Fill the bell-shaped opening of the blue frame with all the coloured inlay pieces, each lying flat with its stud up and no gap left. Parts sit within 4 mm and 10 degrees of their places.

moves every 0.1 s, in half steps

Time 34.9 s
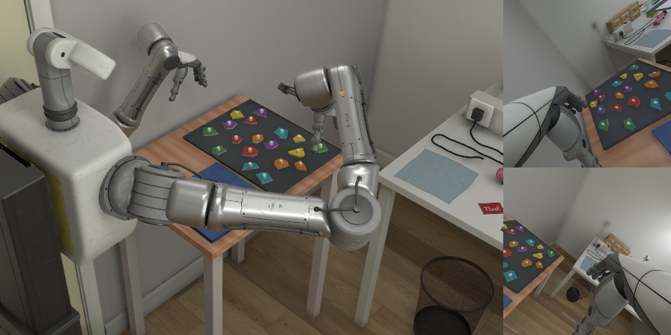C539 R556750601500600500566500575104t509490633i525612635m507613635r489613631e556726501 L463774689500600500434500425104t509510633i525388635m506387635r489387631e404793642

R496498499 L497498501
B499497503
B497488510
B493476521
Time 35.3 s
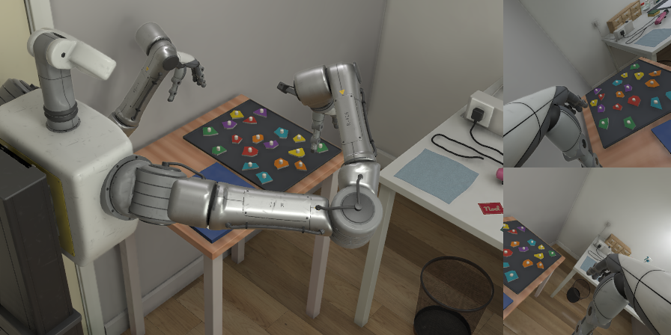C539 R555750602500600500564500577104t509490633i525612635m507613635r489613631e557726501 L461775688500600500436500423104t509510633i525388635m506387635r489387631e403793641

R502498494 L500496493 B490463531
B488453540
L503496492 B486444547
B485438553
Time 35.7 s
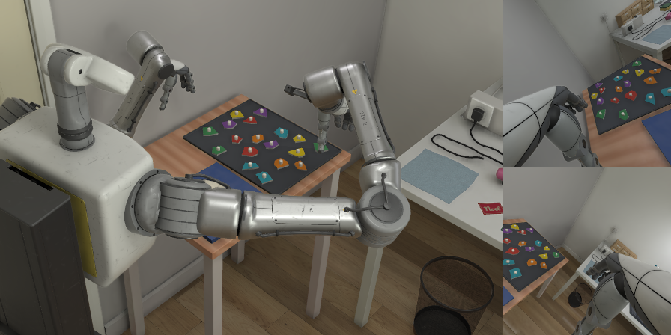C539 R559750602500600500555500584104t509490633i525612635m507613635r489613631e570726502 L455774676500600500445500416104t509510633i525388635m506387635r489387631e402793625

B484435556
B485435556
B485436554
B486440551
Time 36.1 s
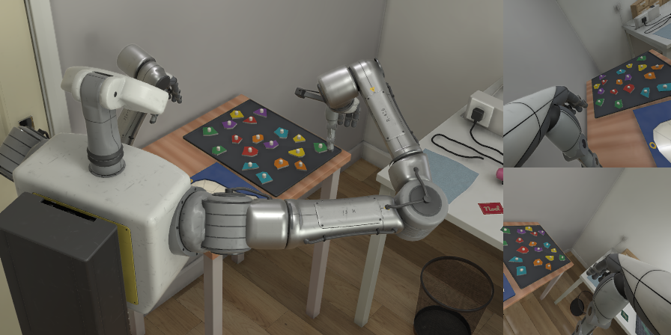C539 R562750605500600500541500591104t509490633i525612635m507613635r489613631e590726508 L448774661500600500459500409104t509510633i525388635m506387635r489387631e404793602

B487448545
B489457537
B491468528
B494480518
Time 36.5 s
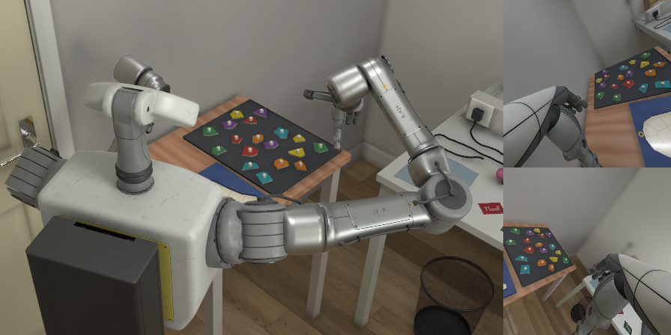C539 R565750606499600500531500595104t509490633i525612635m507613635r489613631e602726514 L445774651500600500469500405104t509510633i525388635m506387635r489387631e407793586

B497491508
B499496506
B499494511
B498488520
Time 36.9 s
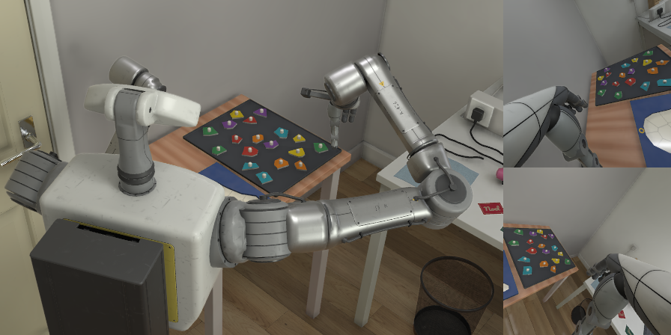C539 R562750609500600500529500596104t509490633i525612635m507613635r489613631e604726516 L442775650500600500471500404104t509510633i525388635m506387635r489387631e407793583

B497482528
B497477535
B496472543
B496468551
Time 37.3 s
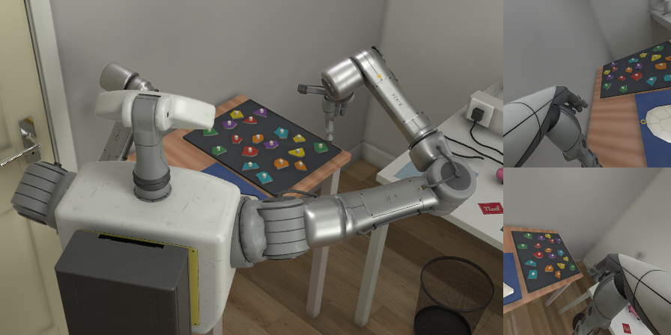C539 R558750615500600500518500598104t509490633i525612635m507613635r489613631e608726527 L434774643500600500482500402104t509510633i525388635m506387635r489387631e406793575

B495464557
B495460563
B494456568
B495453574
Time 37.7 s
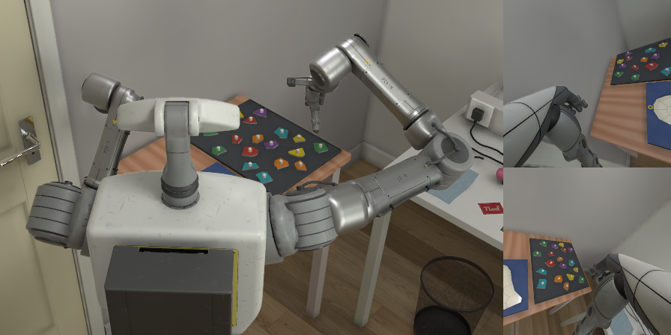C539 R548750625500600500502500600104t509490633i525612635m507613635r489613631e613726548 L421774633500600500498500400104t509510633i525388635m506387635r489387631e405793559

B494450578
B494449581
B494447584
B495445586
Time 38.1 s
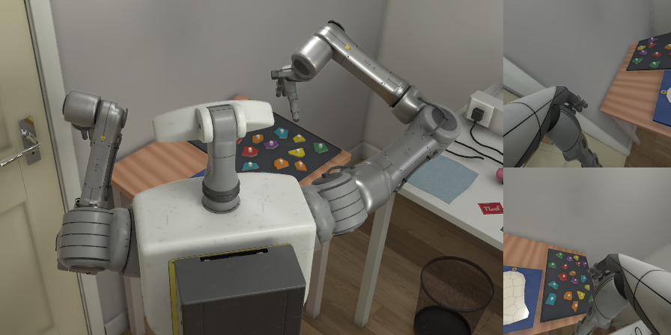C539 R530750637500600500476500597104t509490633i525612635m507613635r489613631e613726576 L406774612500600500524500403104t509510633i525388635m506387635r489387631e409793539

B494444588
B494444588
B494445587
B495445585
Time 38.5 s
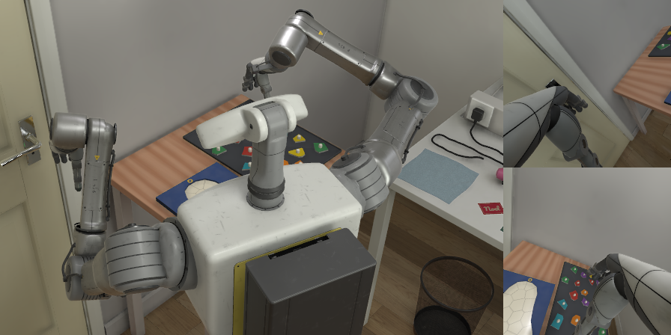C539 R513750644500600500455500590104t509490633i525612635m507613635r489613631e606726605 L397774591500600500545500410104t509510633i525388635m506387635r489387631e417793519

B495446585
B494448582
B494451578
B495453574
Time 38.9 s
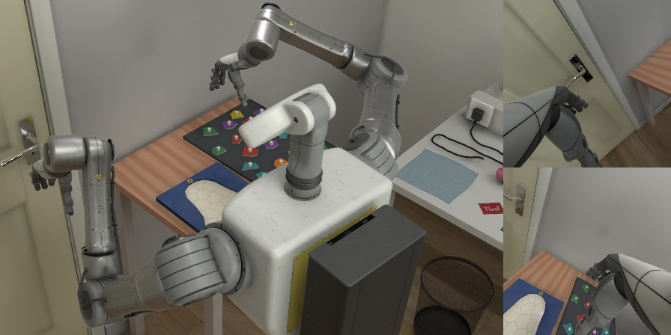C539 R491750646500600500433500575104t509490633i525612635m507613635r489613631e593726631 L393774565500600500567500425104t509510633i525388635m506387635r489387631e430793502

B495456569
B495460564
B495464558
B496468551
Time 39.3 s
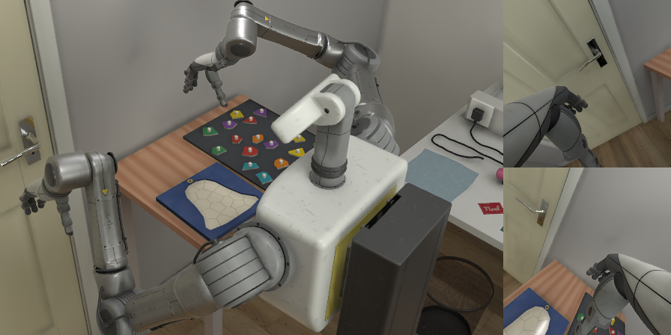C539 R476750645500600500421500562104t509490633i525612635m507613635r489613631e578726648 L394774547500600500579500438104t509510633i525388635m506387635r489387631e442793491

B496471544
B496476537
B497481530
B498487521
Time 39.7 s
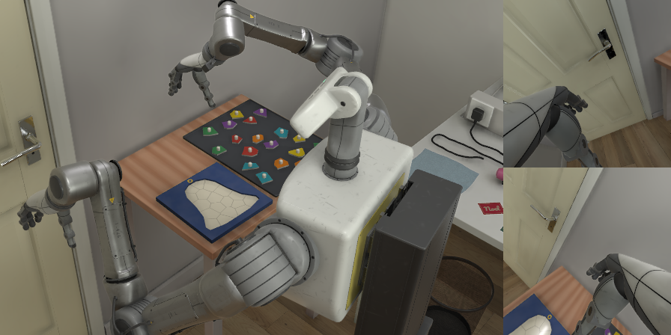C539 R468750643500600500415500553104t509490633i525612635m507613635r489613631e568726657 L396774538500600500585500447104t509510633i525388635m506387635r489387631e451793486

B499492513
hold
hold
hold
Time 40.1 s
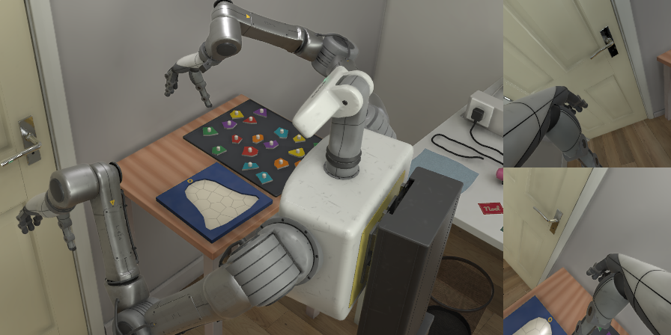C539 R466750642500600500415500552104t509490633i525612635m507613635r489613631e565726659 L396774536500600500585500448104t509510633i525388635m506387635r489387631e452793485

hold
hold
Ri499500500m500498500
Ri497500500m499479498r500489501
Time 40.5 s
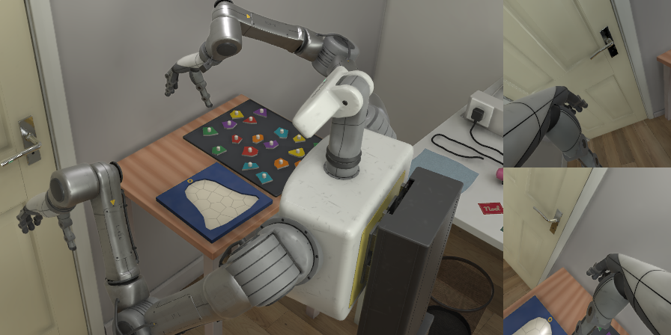C539 R467750642500600500415500552104t509490633i525612635m507612635r489613631e566726659 L396774536500600500585500448104t509510633i525388635m506387635r489387631e452793485

Ri494500500m498453484r499455493
Ri493500500m500442458r499437468
Rm501460454r500448443
Rm502484468r500477450
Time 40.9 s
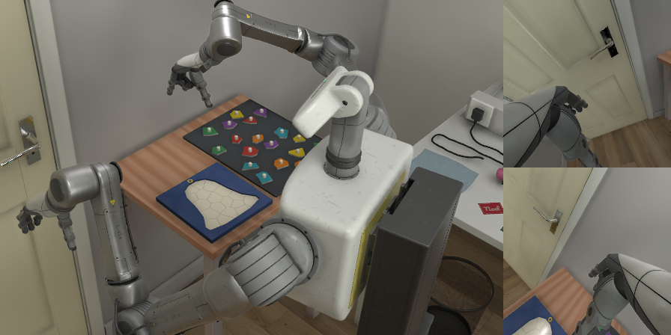C539 R467750642500600500415500552074t509490633i517611635m506549591r488544586e566726659 L396774536500600500585500448104t509510633i525388635m506387635r489387631e452793485

Rm501496488r501495478
Rm500499493r501500493
Rm500500495r501500497
R501498496
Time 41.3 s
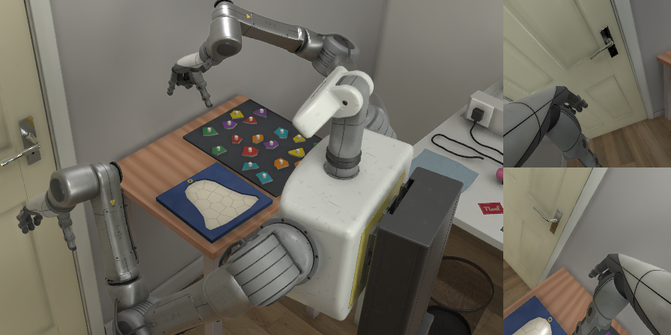C539 R466750642500600500415500552073t509490633i517611635m507547581r489543572e566726659 L396774536500600500585500448104t509510633i525388635m506387635r489387631e452793485

R504502491494502501500
R508508481486504503500e507506500
R513514470476506503500e514506500
R518518459465510503500e523506501
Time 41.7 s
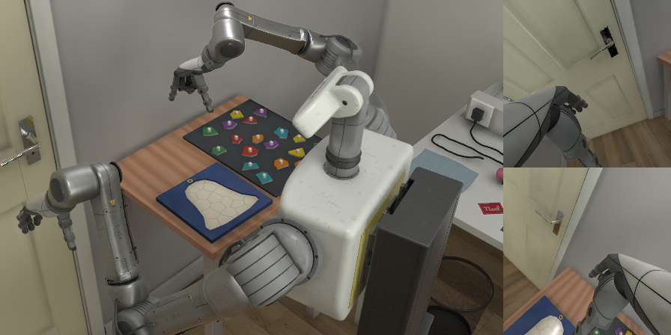C539 R468753638498599487416505554073t509490633i517610635m507547580r489543571e568727659 L396774536500600500585500448104t509510633i525388635m506387635r489387631e452793485

R522520449455516503500e531508501
R525518440443522503500e536510500
R528512432432528501500e543510500
R531504427422534498500e547510498
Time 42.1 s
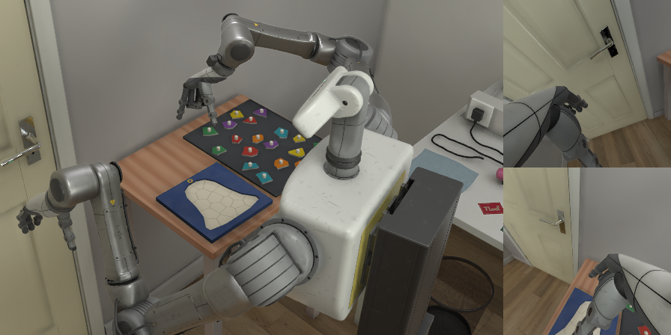C539 R473756624491585449426529561073t509490633i517610635m507547580r489543571e576728659 L396774536500600500585500448104t509510633i525388635m506387635r489387631e452793485

R532494430413542493500e553508497
R530480436405550487500e557506494
R525466447395560481500e560502492
R520456466388568474500e564498490
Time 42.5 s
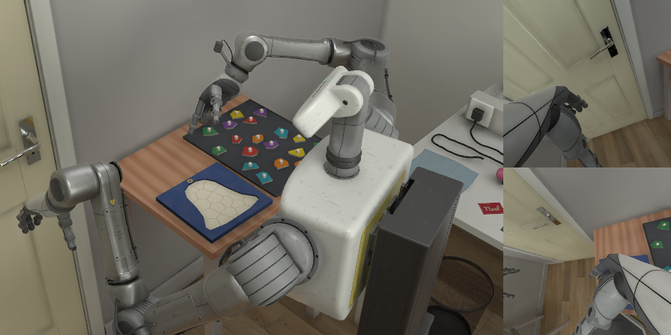C539 R478749610469537412454575548073t509490633i517610635m507547580r489543571e588728658 L396774536500600500585500448104t509510633i525388635m506387635r489387631e452793485

R511452491383574466500e565494488
R503456517379580458500e559492487
R498464547376584451500e558486485
R496480574373588445500e560482482
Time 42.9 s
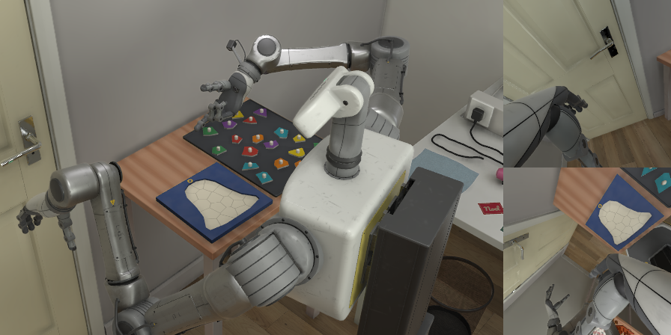C539 R476739617424485437494598483073t509490633i517610635m507547580r489543571e601725655 L396774536500600500585500448104t509510633i525388635m506387635r489387631e452793485

R500502598371592441500e555476482 Le500498500
R507530613371594438500e551472481
R521558624372594436500e544468481
R538582624375596436500
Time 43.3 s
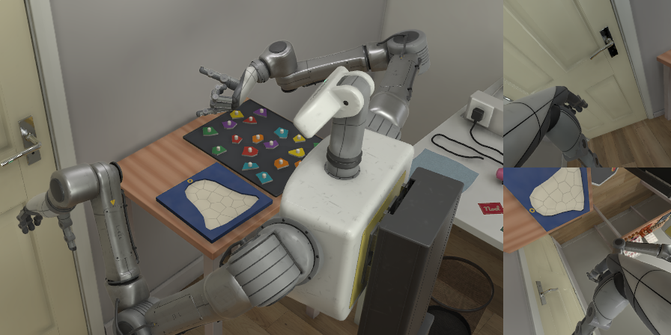C539 R477747644400502510493547412073t509490633i517610635m507547580r489543571e612718651 L396774536500600500585500448104t509510633i525388635m506387635r489387631e452793485

R557600617380596439500
R573612604387596442500
R588618587394596446500
R602616567402594449500
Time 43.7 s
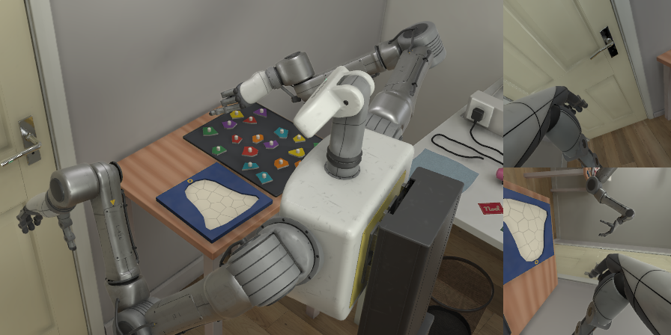C539 R494773666434563542439488422073t509490633i517610635m507547580r489543571e619711648 L396774536500600500585500448104t509510633i525388635m506387635r489387631e452793485

R611612550411590453500
R612598534422584455500
R608586519433576460500
R600570509444570465500
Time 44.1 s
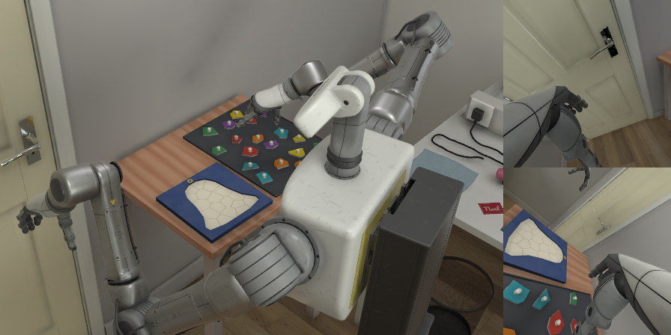C539 R518795673478595523404483477073t509490633i517610635m507547580r489543571e621702645 L396774536500600500585500448104t509510633i525388635m506387635r489387631e452793485

R589558499455560470500
R577546493463550476500
R557532490473538482500
R538520489483526486500
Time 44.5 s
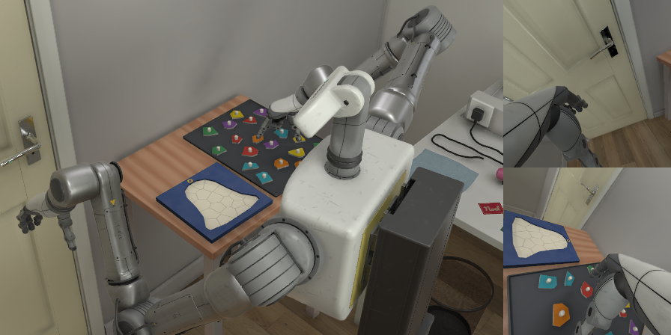C539 R532804672498600502401497513073t509490633i517610635m507547580r489543571e621698644 L396774536500600500585500448104t509510633i525388635m506387635r489387631e452793485

R523508491491514492500
hold
hold
hold
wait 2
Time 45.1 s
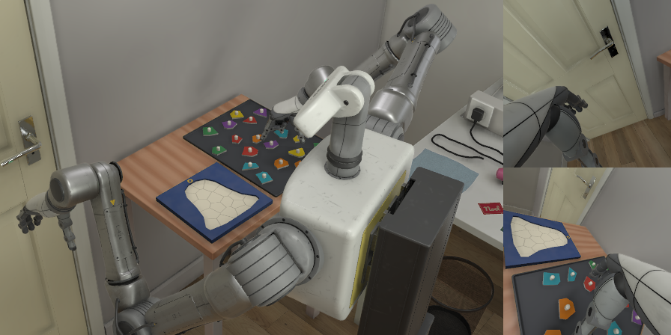C539 R534805671500600499401500517073t509490633i517610635m507547580r489543571e621697644 L396774536500600500585500448104t509510633i525388635m506387635r489387631e452793485

R502496494
R501496491
hold
R503498492
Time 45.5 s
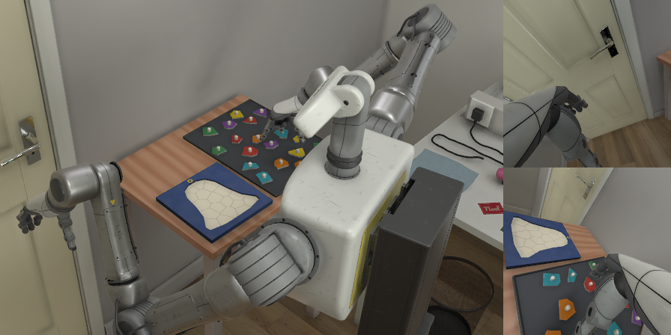C539 R534805671500600500401500516073t509490633i517610635m507547580r489543571e621697643 L396774536500600500585500448104t509510633i525388635m506387635r489387631e452793485

hold
hold
R503508495t501505501i500497501
R503520495t501508501i499494501
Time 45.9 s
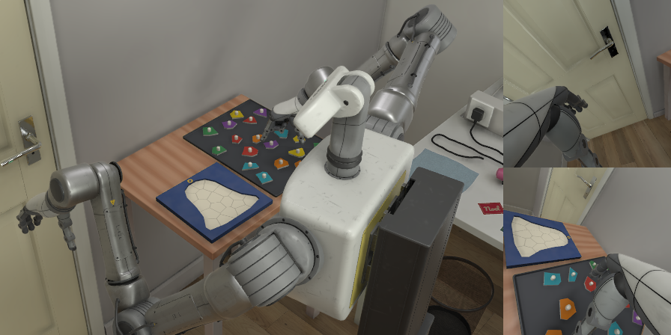C539 R534806671500600500401500516069t509493634i517609635m507547580r489543571e621697644 L396774536500600500585500448104t509510633i525388635m506387635r489387631e452793485

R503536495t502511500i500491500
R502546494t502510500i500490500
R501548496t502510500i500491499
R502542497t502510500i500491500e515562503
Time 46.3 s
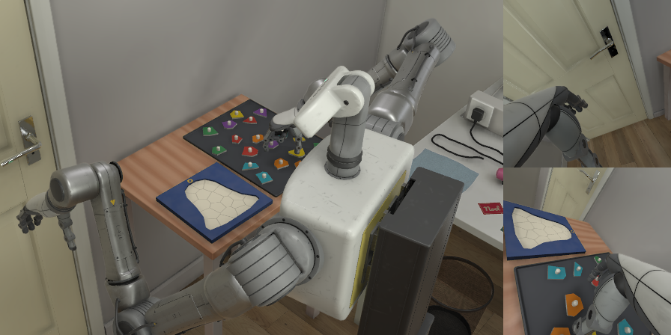C539 R534815671500600499401500516049t511506634i516595635m507547580r489543571e623707645 L396774536500600500585500448104t509510633i525388635m506387635r489387631e452793485

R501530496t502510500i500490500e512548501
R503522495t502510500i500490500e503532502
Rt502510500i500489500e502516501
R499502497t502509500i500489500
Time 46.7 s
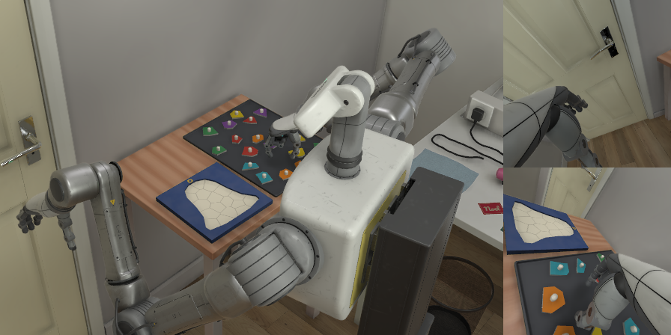C539 R534820671500600499401500517030t513519634i517582636m507547580r489543571e624714645 L396774536500600500585500448104t509510633i525388635m506387635r489387631e452793485

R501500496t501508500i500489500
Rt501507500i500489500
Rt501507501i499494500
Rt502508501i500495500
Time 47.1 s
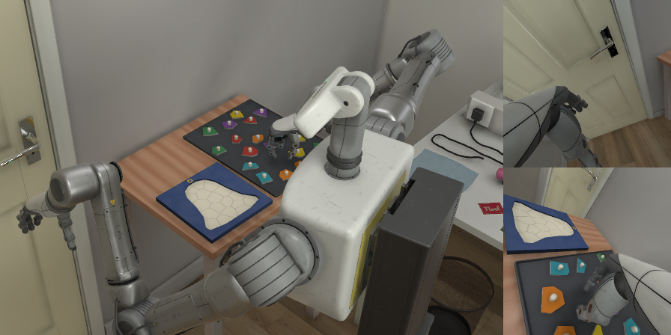C539 R534820671500600500401500516016t515528635i516571636m507547580r489543571e624715645 L396774536500600500585500448104t509510633i525388635m506387635r489387631e452793485

Rt500507498i501489497m500500499r500501499
Rt502519494i504478493m500500496r500500497
R502488497t500501500i499501500m500500501r500500501
R502474497t500505499i500499500m500499500r500500499
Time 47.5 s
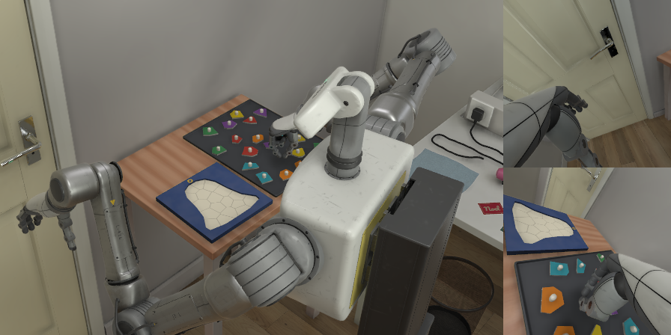C539 R534819671500600500401500516000t517538633i518561633m507547579r489543571e624714645 L396774536500600500585500448104t509510633i525388635m506387635r489387631e452793485

R506468477t499492503i498512504m500500502r500500502
R513472451500498500500r500500501
R520490434
R519508436i499502500
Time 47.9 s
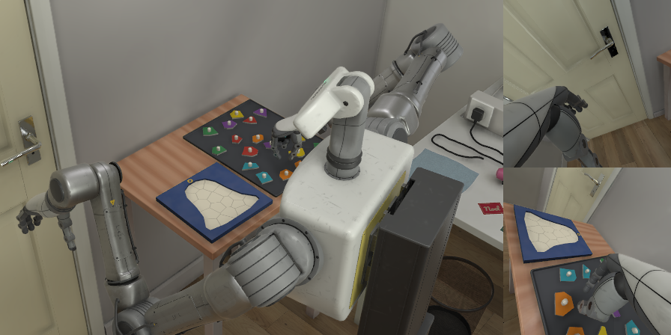C539 R536815663500600500401500515008t516533634i517568636m507547580r489543572e627709643 L396774536500600500585500448104t509510633i525388635m506387635r489387631e452793485

R514520454
R507524476
R502520489500498500500
hold
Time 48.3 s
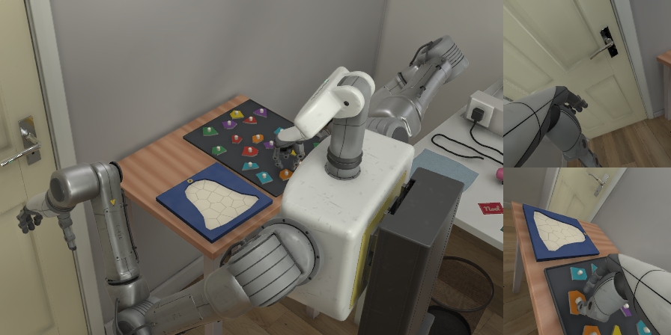C539 R538820657500600500401500515009t516533635i516568635m507547580r489543572e632717641 L396774536500600500585500448104t509510633i525388635m506387635r489387631e452793485

hold
hold
hold
hold
R503498499
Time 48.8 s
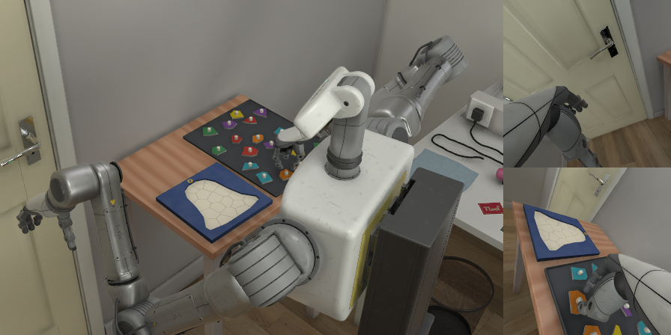C539 R538820657500600500401500515009t516533635i516568635m507547580r489543572e632717641 L396774536500600500585500448104t509510633i525388635m506387635r489387631e452793485

hold
hold
hold
R501500498
R501506498
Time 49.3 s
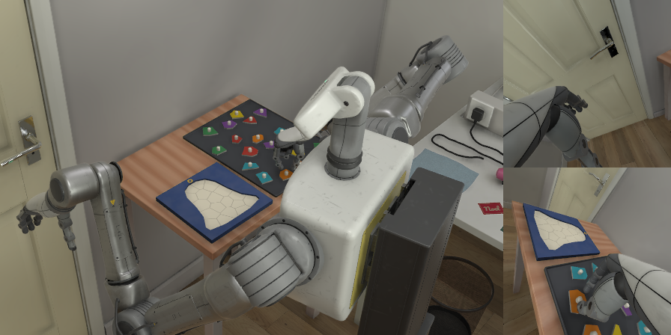C539 R538820657500600500401500515009t516533635i516568635m507547580r489543572e632717641 L396774536500600500585500448104t509510633i525388635m506387635r489387631e452793485

R499512497
R499514497
R501512498
R502508497
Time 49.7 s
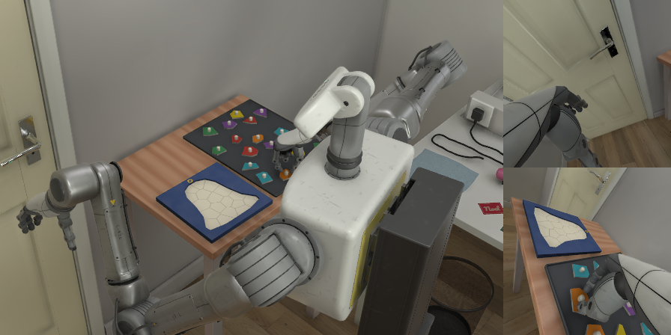C539 R538823658500600500401500515009t516533635i516568635m507547580r489543572e632720641 L396774536500600500585500448104t509510633i525388635m506387635r489387631e452793485

R502504497
hold
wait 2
R501498496
hold
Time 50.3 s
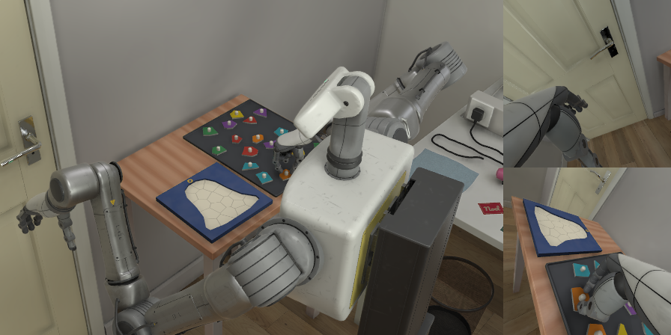C539 R538824658500600500401500515009t516533635i516568635m507547580r489543572e632721641 L396774536500600500585500448104t509510633i525388635m506387635r489387631e452793485

hold
R501498498
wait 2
Rt500502500i500499500
Rt501506500i500496500
hold
Rt501506500i501495500
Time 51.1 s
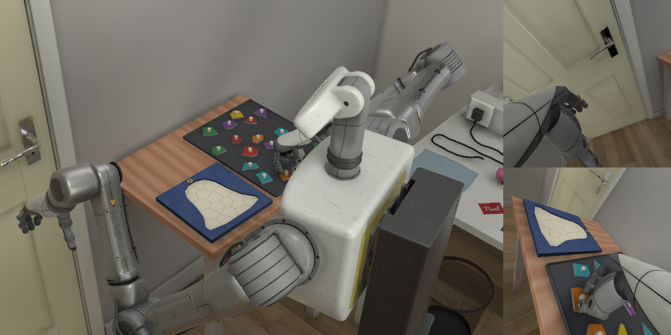C539 R538824658500600500401500515003t516537635i517565635m507547580r489543572e632721641 L396774536500600500585500448104t509510633i525388635m506387635r489387631e452793485

Rt500501500i500495500
Rt500501500i500499500
Rt500504499i500498499m500500499r500500498
R502490497t501506499i501497499m500500498
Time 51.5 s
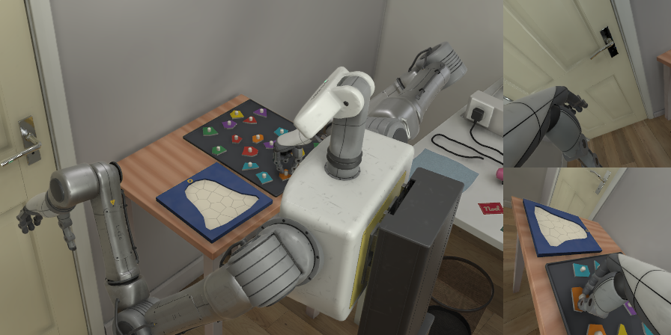C539 R538824658500600500401500515002t516537635i517563636m507547580r489543571e632721641 L396774536500600500585500448104t509510633i525388635m506387635r489387631e452793485

R501476496m500500497r500501497
R492458487500496500500
R482446473500490500500i500496499
R460450452500480500500
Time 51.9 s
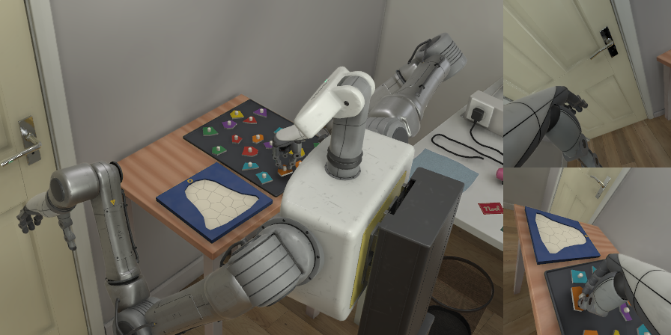C539 R536818656500600500401500513000t517539635i517564636m507547577r489544568e630714642 L396774536500600500585500448104t509510633i525388635m506387635r489387631e452793485

R441462430500470500500
R427478415500464500500
R422490408500462500500
R427500411499462502500
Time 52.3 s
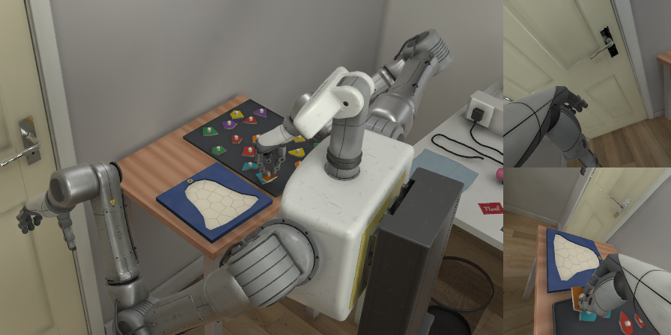C539 R522812640500600500401500488000t517539635i517564636m507547577r489544568e622717647 L396774536500600500585500448104t509510633i525388635m506387635r489387631e452793485

R435508421499464502500
R449518440500470500500
R466530458500478500500
R482532476500488500500
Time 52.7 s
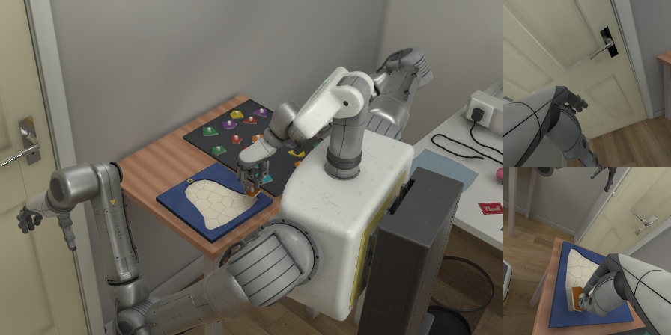C539 R511816627500600500406500467000t517539635i517564636m507547577r489544568e614731651 L396774536500600500585500448104t509510633i525388635m506387635r489387631e452793485

R495528489
R499514497
R503504499
R501498498
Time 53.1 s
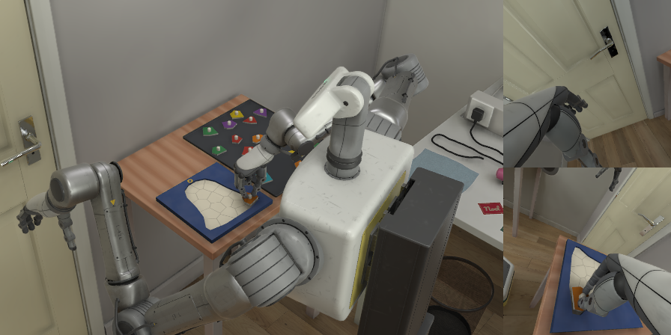C539 R510820626500600500406500465000t517539635i517564636m507547577r489544568e612736651 L396774536500600500585500448104t509510633i525388635m506387635r489387631e452793485

hold
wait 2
R502500501500496500500
R502502501500494500500
R500504500
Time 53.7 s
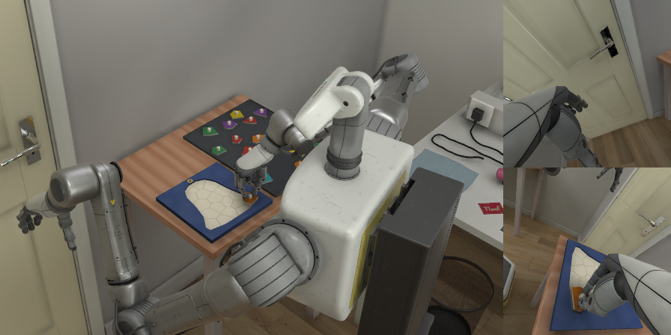C539 R510821627500600500407500463000t517539635i517564636m507547577r489544568e612735651 L396774536500600500585500448104t509510633i525388635m506387635r489387631e452793485

R501506498
R503506499
R504504498
R504502498
